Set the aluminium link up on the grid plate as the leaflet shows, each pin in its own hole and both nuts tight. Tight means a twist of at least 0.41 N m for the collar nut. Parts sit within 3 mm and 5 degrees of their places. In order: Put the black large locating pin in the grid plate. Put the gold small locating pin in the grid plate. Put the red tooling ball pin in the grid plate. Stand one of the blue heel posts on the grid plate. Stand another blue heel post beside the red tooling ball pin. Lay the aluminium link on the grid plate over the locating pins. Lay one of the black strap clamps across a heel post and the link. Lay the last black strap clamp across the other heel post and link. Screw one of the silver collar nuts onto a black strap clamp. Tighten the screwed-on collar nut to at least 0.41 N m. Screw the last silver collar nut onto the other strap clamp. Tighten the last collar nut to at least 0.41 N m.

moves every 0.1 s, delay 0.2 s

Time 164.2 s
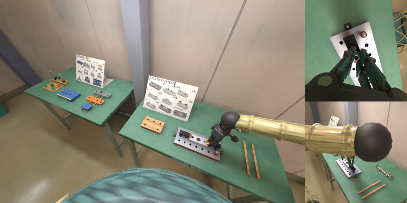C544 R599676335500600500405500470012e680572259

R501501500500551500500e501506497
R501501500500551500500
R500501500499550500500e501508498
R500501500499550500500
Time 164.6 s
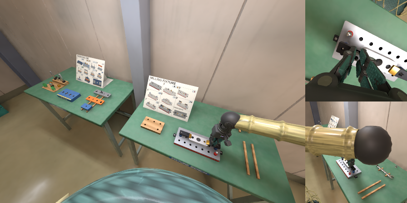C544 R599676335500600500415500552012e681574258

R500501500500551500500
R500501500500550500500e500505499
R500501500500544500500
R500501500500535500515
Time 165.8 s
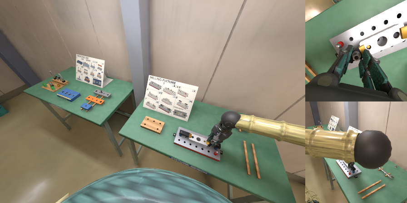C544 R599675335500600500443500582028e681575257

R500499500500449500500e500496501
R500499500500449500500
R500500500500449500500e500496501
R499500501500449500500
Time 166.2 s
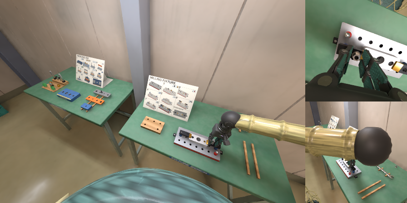C544 R599676335500600500402500518027e680573258

R499499500500449500500e500496501
R499499500501450500500
R500500500501449500500e498495503
R500499500500449500500
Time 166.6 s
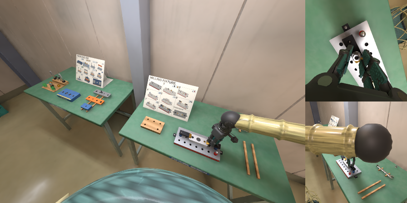C544 R599676335500600500417500445027e680571259

R499499500500449500500e499495502
R499500500500449500500
R499500500500449500500e500497501
R499499501501449500500
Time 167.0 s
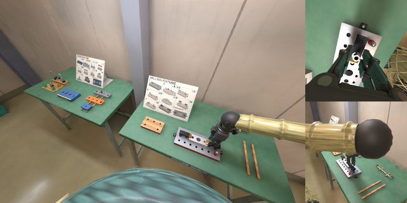C544 R599676335500600500480500402027e679569260

R499500500500448500500e499495503
R500499500500449499500
R499500500500452500500e500496501
R499500500500458500500
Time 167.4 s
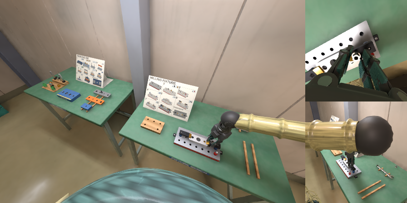C544 R599676335501600500555499416027e679567261

R500500500500468500500
R500499500500484500500
R499499500500496500500
hold
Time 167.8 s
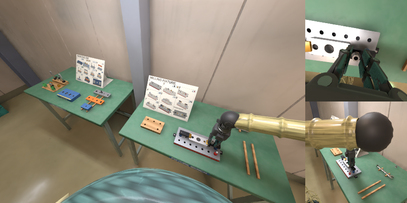C544 R599676335501600500587499450027e678565262

hold
R499500500500503500481
R499500500500508500500e502504497
R499499500500519500500
R499499501500532500500
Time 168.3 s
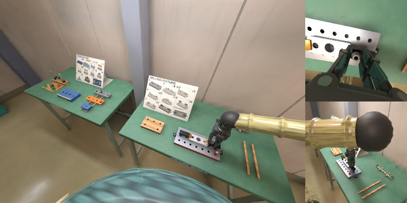C544 R599675335501600500584499446013e679565262

R499499501500542500500e502504497
R500499501500548500500
R500499501500551500490e502507496
R500499501500551499500
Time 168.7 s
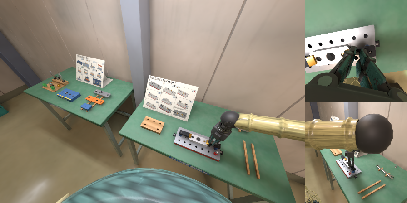C544 R599675335500600500548499412013e679567261

R500499501500551499500e501504499
R500499501500551500500
R500499501500552500500e502505496
R500499501500552500500
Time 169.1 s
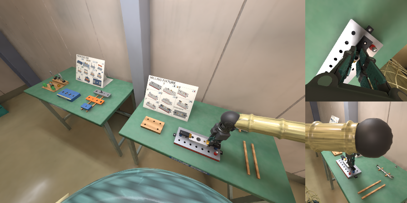C544 R599676335500600500473500404012e680569260

R500499501500551500500e500505499
R500499501500551500500
R500499500500552500500e501505497
R500499500500551500500
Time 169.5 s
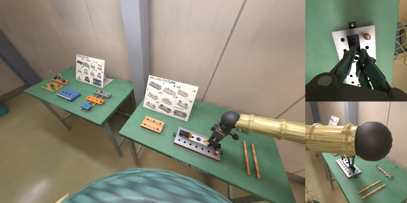C544 R599676335500600500413500451012e680571259

R500499500500551500500e501506497
R500499500499551500500
R500499500500551500500e501507497
R500499500500551500500
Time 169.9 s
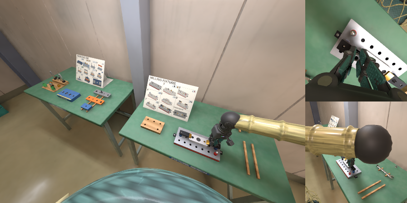C544 R599676335500600500404500526012e680573258

R500499500500551500500
R500499500499552500500e500506499
R500499500499547500500
R500499500500540500516
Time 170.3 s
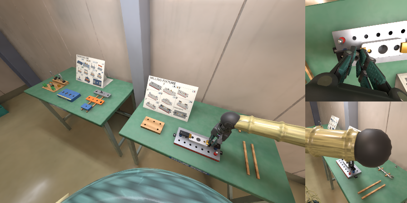C544 R599676335500600500450500587012e681576257

R500499500500525500500
R500499500500507500500
R499500500500488500500
R499500500500473500500e500501500
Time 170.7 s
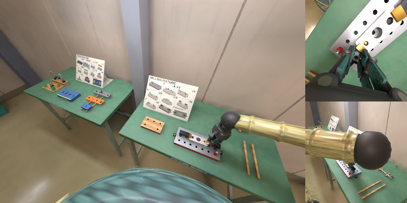C544 R599676335500600500496500600028e681576257

R499499500500462500500
R499499500500454500500
R499499500500450499500e499494504
R500501499500449499500
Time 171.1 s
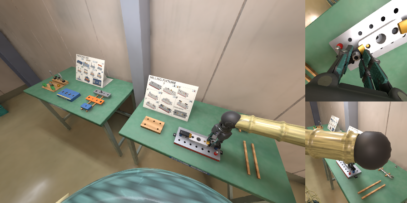C544 R599675335500600500453500588028e680574257

R500500500500449500500e499496502
R500500500500449500500
R500499500500449500500e500497500
R499499501500449500500
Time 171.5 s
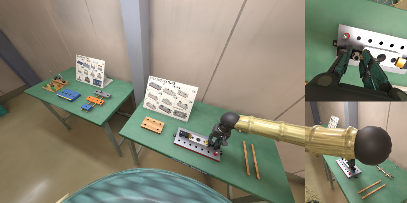C544 R599676335501600500405501530028e680573258

R499500500500449500500e499497502
R499499500500449500500
R500500500500449500500e499497502
R500499500500449500500
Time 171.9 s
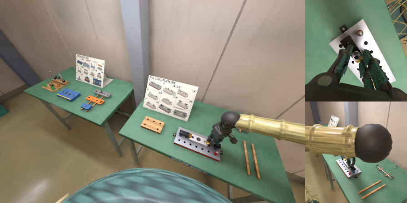C544 R599675335500600500411500454028e680571259

R499500500500449500500
R499500500500449500500e499497502
R499499501500448500500
R499500500500448500500
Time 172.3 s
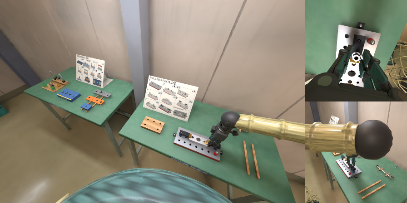C544 R599676335500600500468500405028e679569260

R499499500501449500500e498495503
R499499500501449500500
R500500500500452500500e499496502
R500500500500458500500
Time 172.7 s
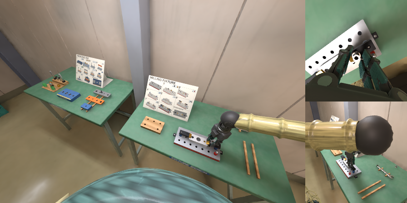C544 R599676335501600500545500411028e679567261

R499500500500467500500e500499500
R499499500500482500500
hold
hold
